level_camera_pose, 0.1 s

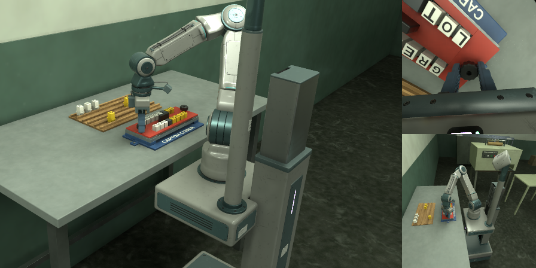R -163 667 1431, 0 100 -1, 17 -1 -99, 29. Base. Camera 723, 3 43 90, 100 -7 0
R459667608500600499517499401029 B500500500

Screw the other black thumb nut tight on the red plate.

R459667608501600499466499406023
